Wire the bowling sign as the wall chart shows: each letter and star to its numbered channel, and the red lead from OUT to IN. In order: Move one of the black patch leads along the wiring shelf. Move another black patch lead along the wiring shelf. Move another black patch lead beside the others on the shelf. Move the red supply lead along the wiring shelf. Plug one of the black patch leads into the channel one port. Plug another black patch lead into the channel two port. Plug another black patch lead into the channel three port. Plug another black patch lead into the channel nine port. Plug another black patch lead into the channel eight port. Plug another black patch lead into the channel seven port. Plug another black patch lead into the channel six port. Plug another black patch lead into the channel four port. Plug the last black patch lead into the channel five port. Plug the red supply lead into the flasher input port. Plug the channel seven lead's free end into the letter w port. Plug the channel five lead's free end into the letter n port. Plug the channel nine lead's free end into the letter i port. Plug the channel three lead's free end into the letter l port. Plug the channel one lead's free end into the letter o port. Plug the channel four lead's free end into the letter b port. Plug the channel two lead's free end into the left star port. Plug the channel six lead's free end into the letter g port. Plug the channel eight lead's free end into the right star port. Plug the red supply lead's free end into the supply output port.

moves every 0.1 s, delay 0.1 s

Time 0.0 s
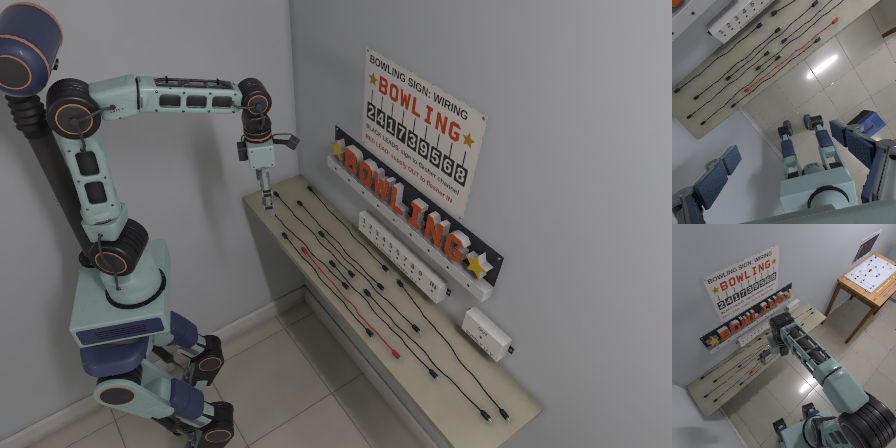C543 R452702494501600500523500403138e372620460

hold
B502498502
B506494507
B512488514
B518482521
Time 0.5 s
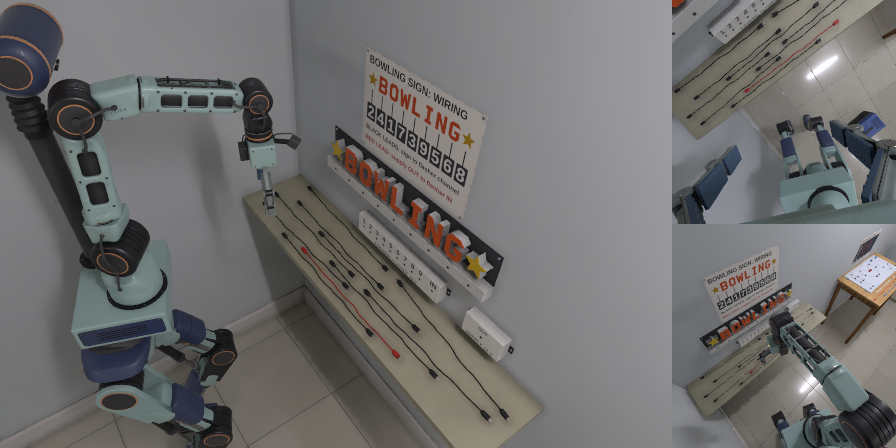C543 R453702494501600500525500403138e373620459

B523477528
B528473533
B531470537
B534468540
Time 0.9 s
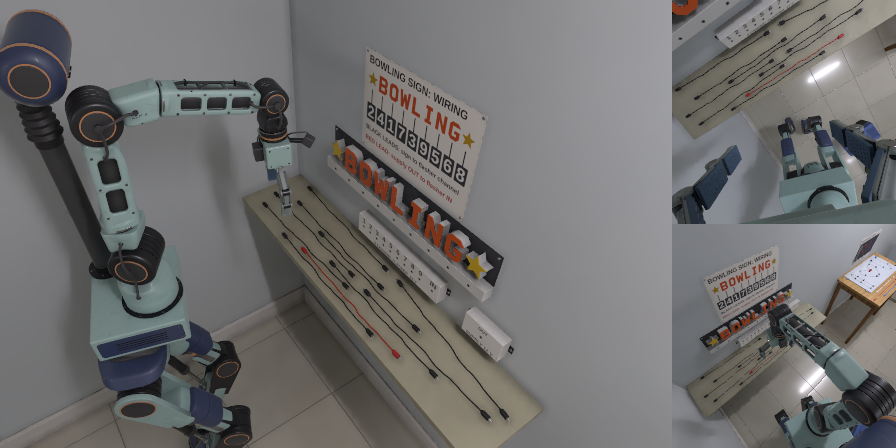C543 R464702494501600500535500406138e389620451

B535467541
B535466542
B534467541
B532469539
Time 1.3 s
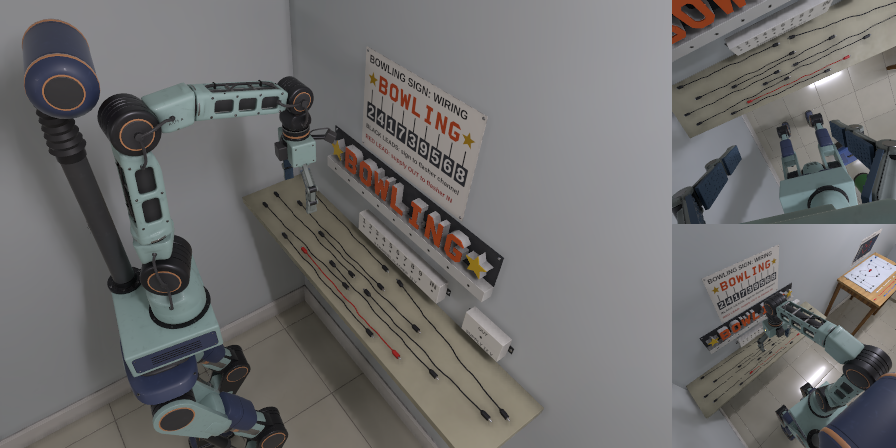C543 R475702496501600500545500411138e403620446

B529472535
B525476529
B521480524
B515485518
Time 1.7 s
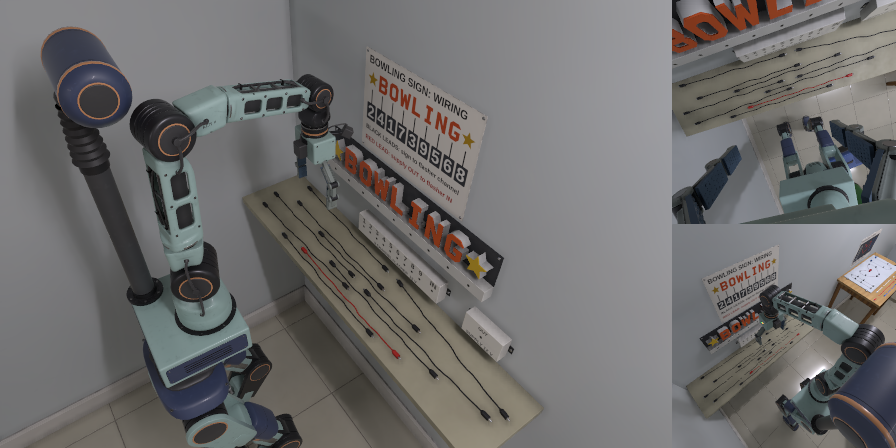C543 R485702499501600500554500416138e419620442

B509491511
hold
hold
hold
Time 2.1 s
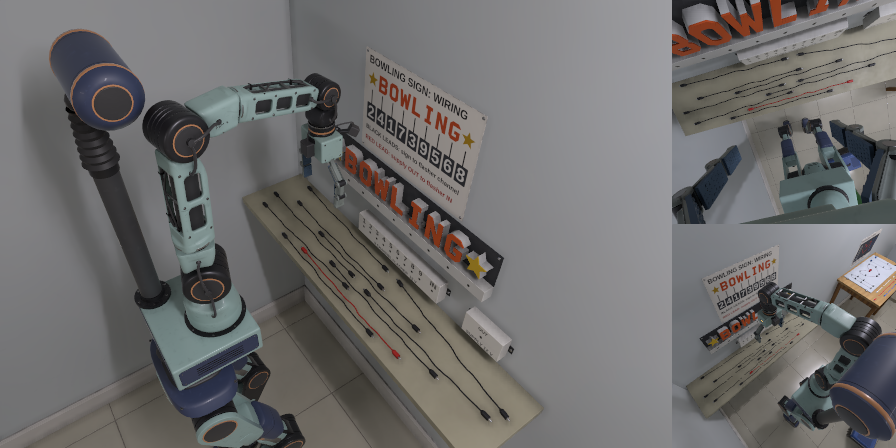C543 R488702500500600500556500417138e425620441

hold
hold
hold
R496508507500498500460
R491517514500494499460
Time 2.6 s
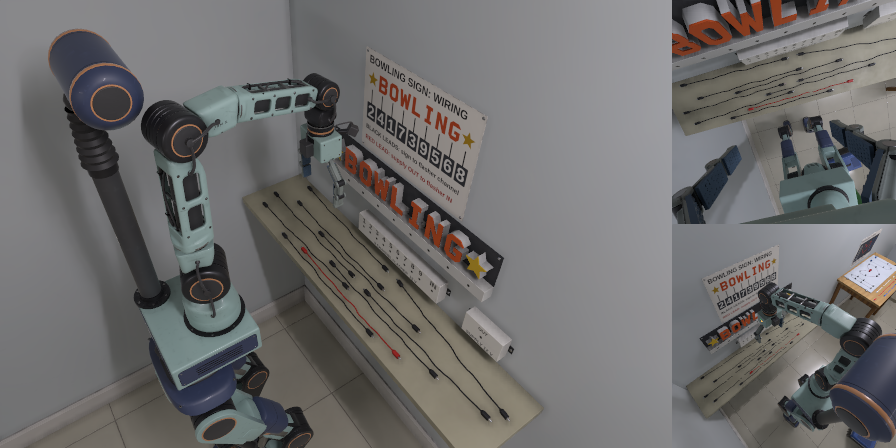C543 R488702500501600500556500417138e425620441

R486527522501485499460
R482534528502477498460
R479541533503472498460
R477546536504469498460
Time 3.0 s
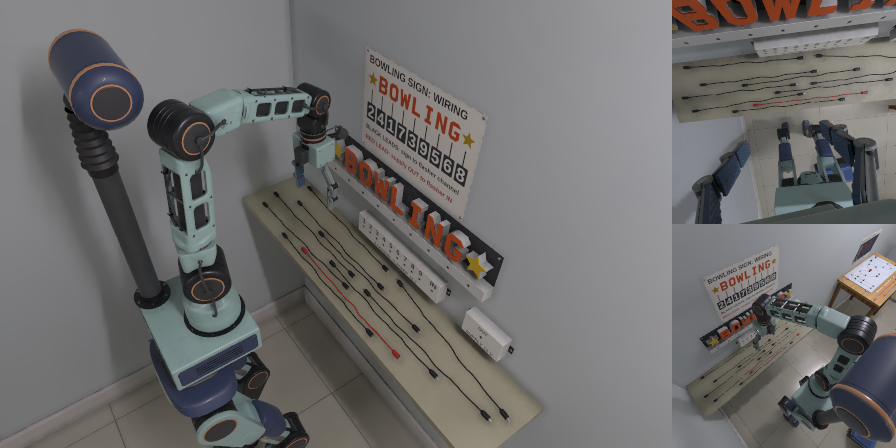C543 R482713509502600501572499431108e428621442

R477548537504468498460
R477548536504468499460
R477549535504468499460
R477550535505468500472
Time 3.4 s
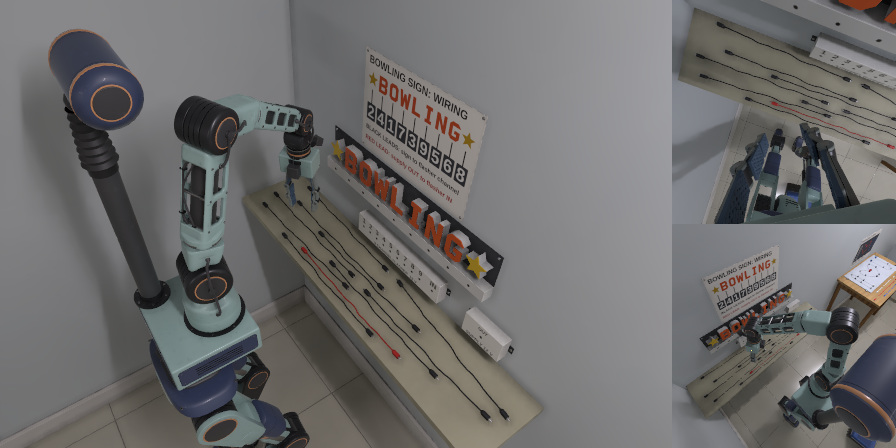C543 R473734525502600507596500471050e439623450

R478551534505467500500
R480550532505467500500
R480551530505468501500
R482552527505469502500
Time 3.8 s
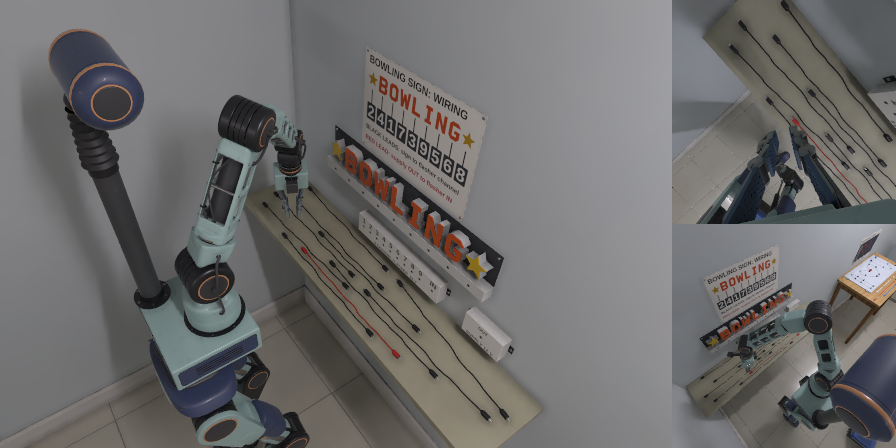C543 R462759541497599513596500526022e459635468

R486547522504477501500
R490541516502486500500
R493531509501493500500
R497523505
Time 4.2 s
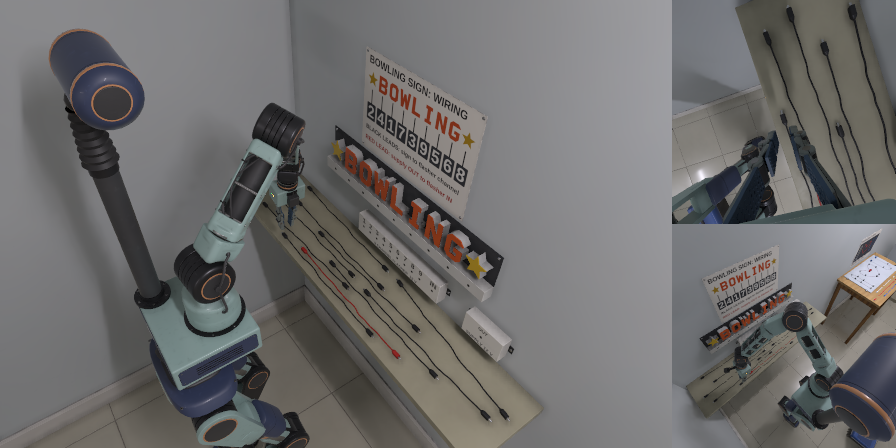C543 R456778550491599514584500554022e468647481

R500512502
R500504501
hold
hold
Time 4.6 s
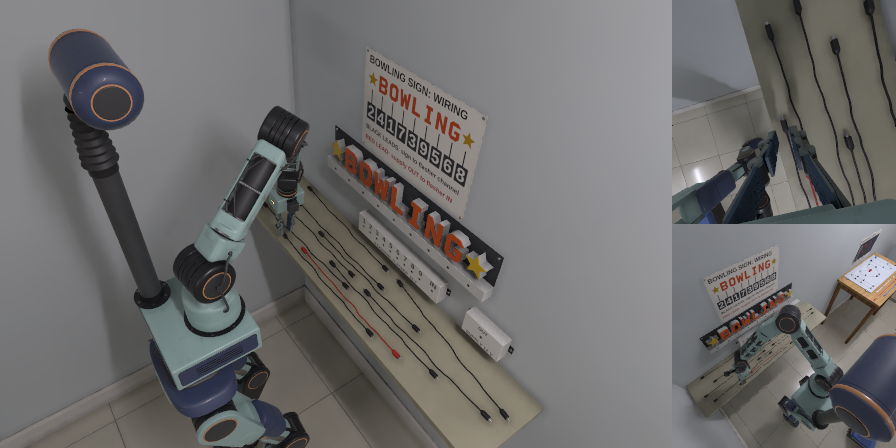C543 R456783551491599514584500555022e468648483

R501505501
R501511501
R500513501
R500511500
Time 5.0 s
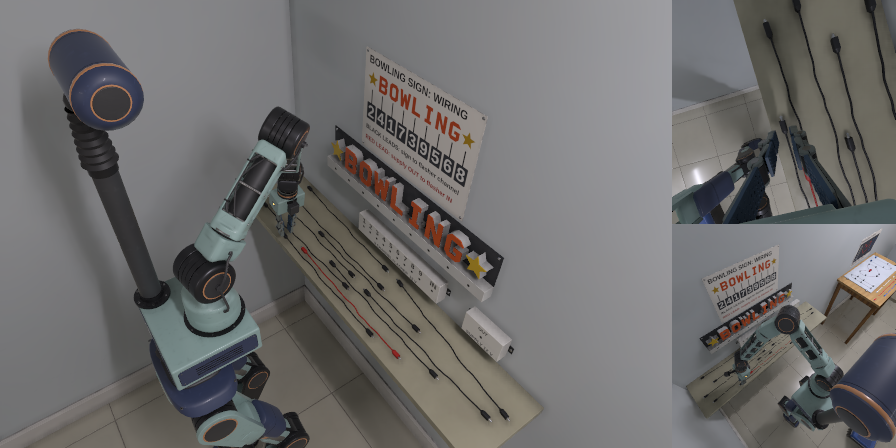C543 R456785551491599514584500555022e469650485

R500510501
R499509503
R498505502
hold
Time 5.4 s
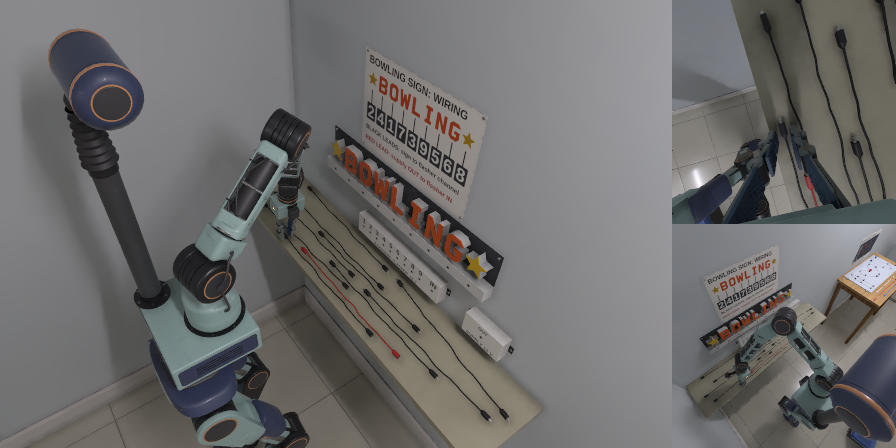C543 R456790552490599514584500554022e469653488

hold
R501500500
hold
R500502501
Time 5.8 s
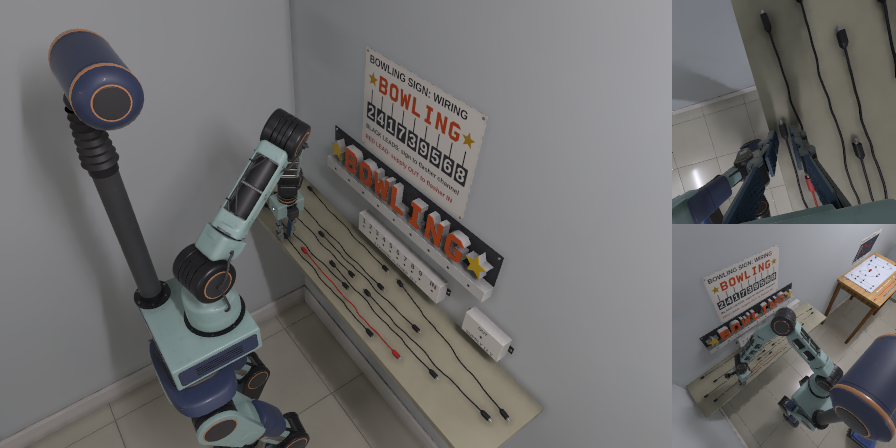C543 R456790552491599514584500555022e469653488

R499504502
R498505503
R498505503
R499505503e502505503
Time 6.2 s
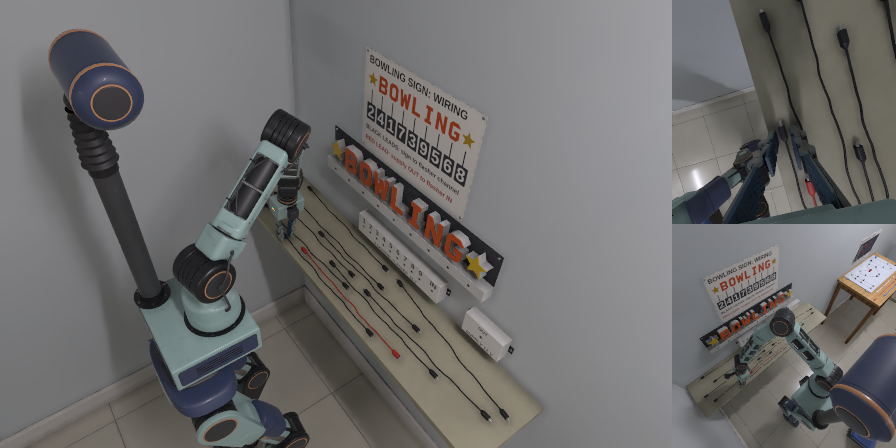C543 R455792553491599514584500555022e469654489

R500500500e500499499
hold
hold
hold
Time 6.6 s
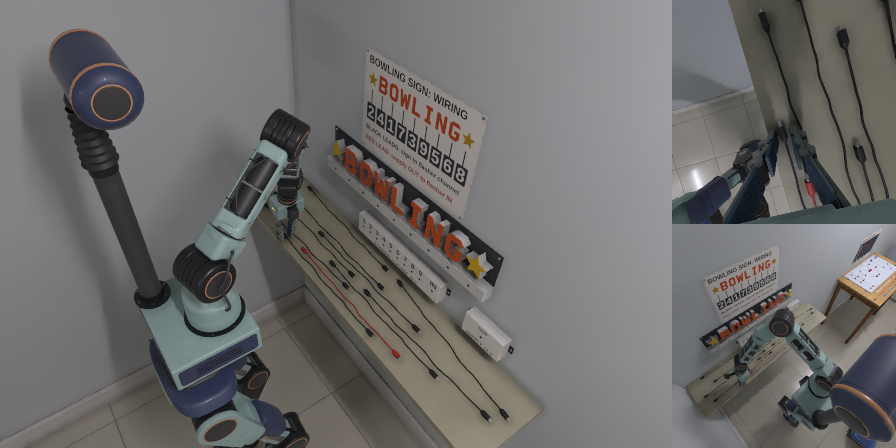C543 R455792553491599514584500554022e468654489

hold
hold
R499500500500500500478
hold
hold
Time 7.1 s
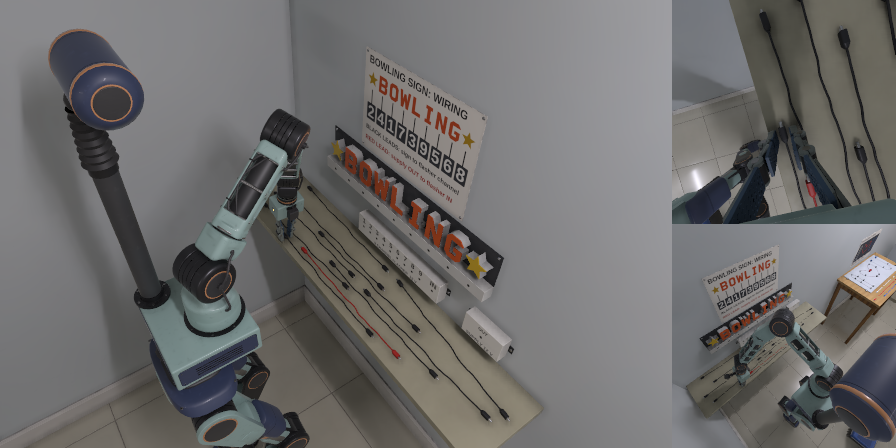C543 R455792553491599514584500555018e468654489

hold
hold
hold
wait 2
R500490501
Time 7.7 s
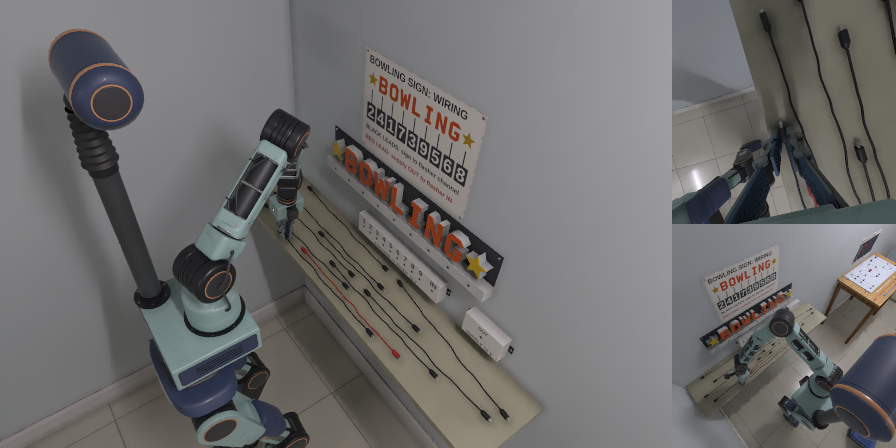C543 R455792553491599514584500554011e468654489

R497480505
R488478517
R478484531500499500500
R470494543
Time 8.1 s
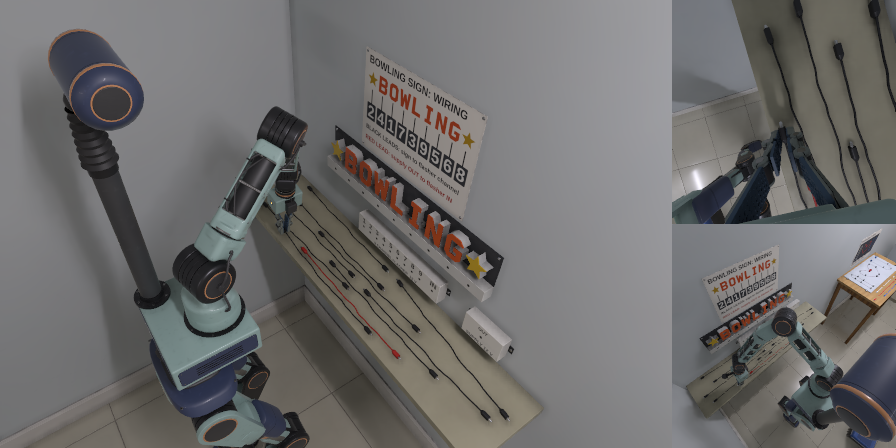C543 R452784558491598515584500555011e465652490

R467504547500499500500
R470511543
R476515534501499500500
R484516523
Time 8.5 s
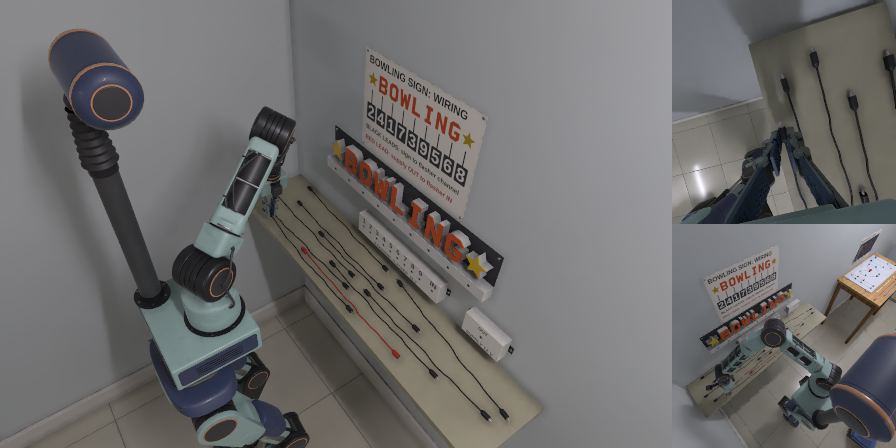C543 R438786577490599513583501556011e458662503

R490514514
R496508507
R499503502
hold
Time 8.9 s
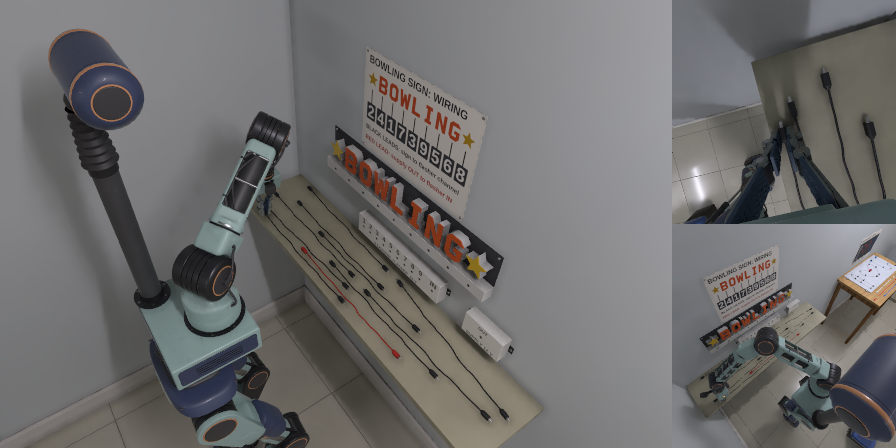C543 R434791582490599514583500556011e456666507

hold
R500500500500500500515
R500500500500500500511
hold
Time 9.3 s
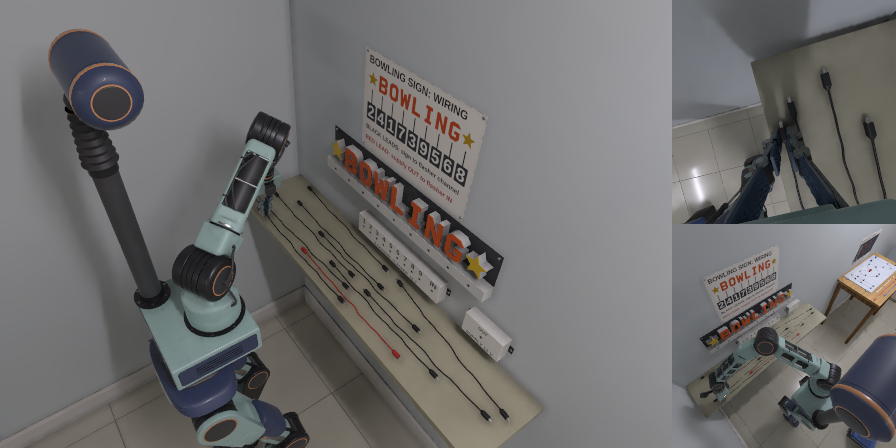C543 R434791582490598514583500556013e456666507

hold
R500498500
R501489499
R503478497500501500500
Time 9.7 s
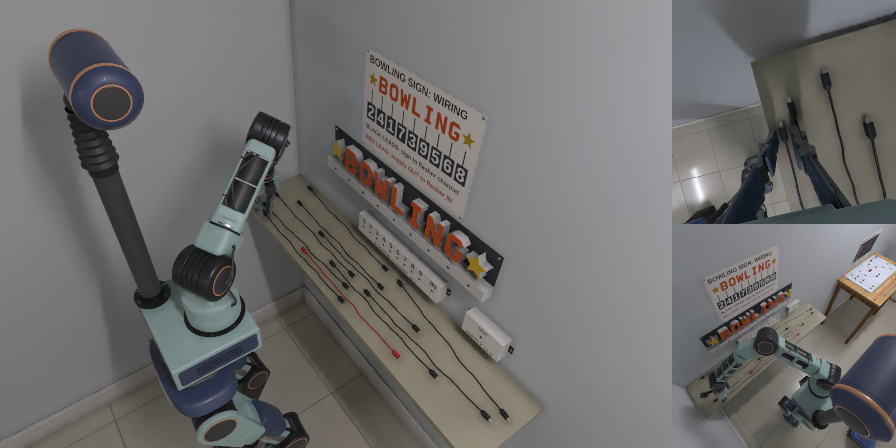C543 R434791582490598514583500556022e456665507

R511472488500508500500
R522469479500517500500
R531471470500525500500
R535474465499530500500
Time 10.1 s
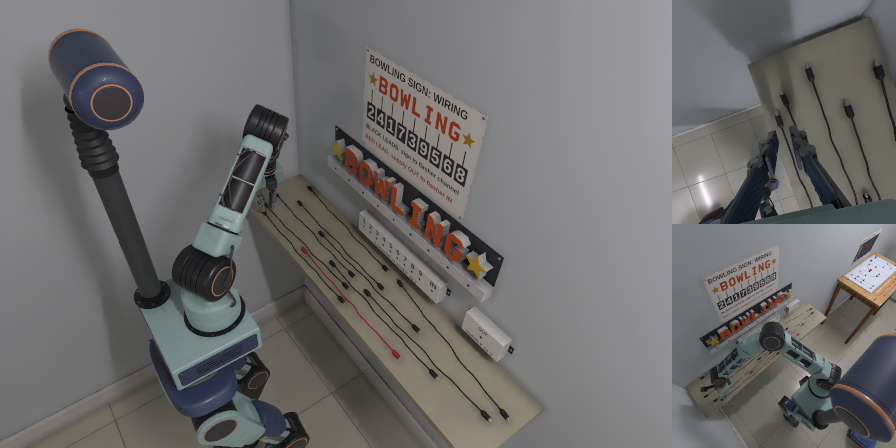C543 R439780577492598516589499545022e456655499

R538477462499532500500
R539480461499533500500
R540483460499533500500
R540485461499532500500
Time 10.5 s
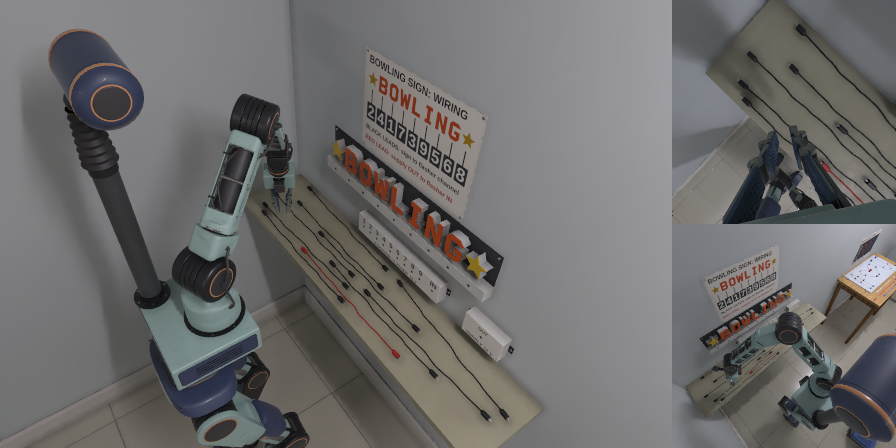C543 R456769561500598518600500499022e452640485

R540487460499532500500
R541488459499533500500
R541490459499533500500
R541492459499532500500
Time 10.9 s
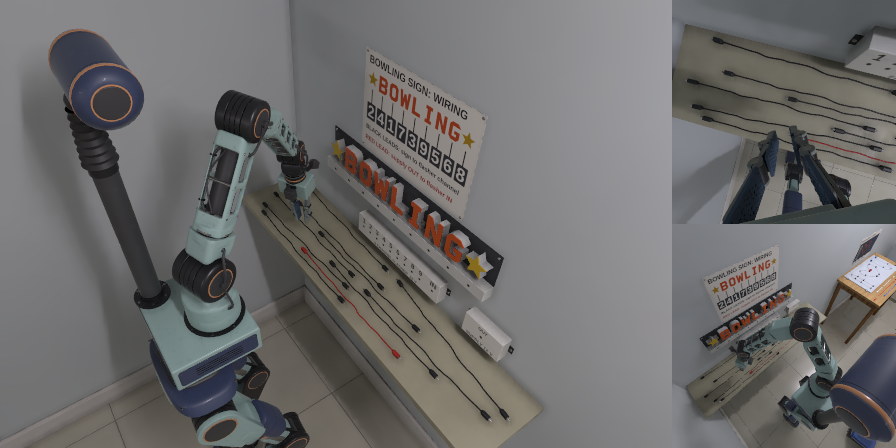C543 R473763543508598516587501451022e449632473

R541493458499532499500
R541495458499532499500
R541497458499533500500
R542499458499533500500
